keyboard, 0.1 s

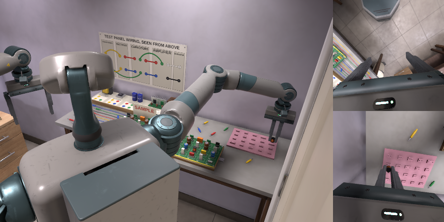R 543 763 1023, 0 100 0, -90 0 44, 16. L -547 583 920, 0 100 0, -80 0 -61, 128. Base. Camera 837, 1 51 86, 100 -2 0

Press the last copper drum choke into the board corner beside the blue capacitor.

R> a16 r5 s6 x16
